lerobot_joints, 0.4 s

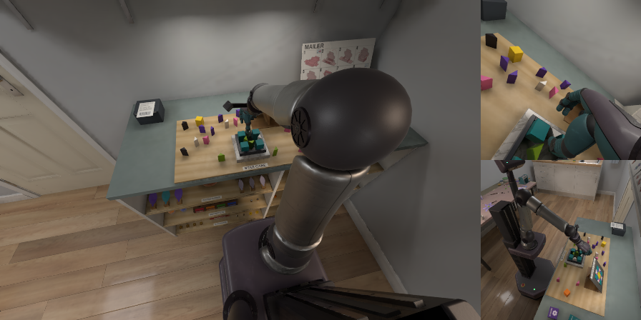R joints -7 10 -10 110 12 25 -12, 535 7 925, -1 3 -100, 100 1 -1, 48, tips 15 15 124, 24 78 125, 6 78 125, -10 40 66, -21 39 59. Torso joints 542. Base. Head -12 54. Camera 12 138 1418, 57 -12 -81, -20 -98 0
{"j1.pos": -7.1, "j2.pos": 9.6, "j3.pos": -10.5, "j4.pos": 109.7, "j5.pos": 11.6, "j6.pos": 24.7, "j7.pos": -11.7, "grip.pos": 50, "thumb_x.pos": 14.8, "thumb_y.pos": 15.0, "thumb_z.pos": 124.2, "index_x.pos": 23.7, "index_y.pos": 78.4, "index_z.pos": 125.3, "middle_x.pos": 6.3, "middle_y.pos": 78.4, "middle_z.pos": 125.3, "ring_x.pos": -10.1, "ring_y.pos": 40.1, "ring_z.pos": 65.9, "little_x.pos": -21.4, "little_y.pos": 39.4, "little_z.pos": 59.2, "t1.pos": 542.3, "forward.pos": 0.0, "left.pos": 0.0, "turn_left.pos": 0.0, "pan.pos": -11.7, "tilt.pos": 54.4}

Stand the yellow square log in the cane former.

{"j1.pos": -28.0, "j2.pos": 19.6, "j3.pos": -20.2, "j4.pos": 94.7, "j5.pos": -7.1, "j6.pos": 31.7, "j7.pos": 24.0, "grip.pos": 51, "thumb_x.pos": 14.9, "thumb_y.pos": 14.8, "thumb_z.pos": 123.8, "index_x.pos": 23.6, "index_y.pos": 78.1, "index_z.pos": 125.0, "middle_x.pos": 6.3, "middle_y.pos": 78.5, "middle_z.pos": 125.2, "ring_x.pos": -10.2, "ring_y.pos": 40.2, "ring_z.pos": 65.9, "little_x.pos": -21.0, "little_y.pos": 39.2, "little_z.pos": 59.3, "t1.pos": 542.2, "forward.pos": -0.2, "left.pos": 0.1, "turn_left.pos": 0.0, "pan.pos": -11.7, "tilt.pos": 54.4}
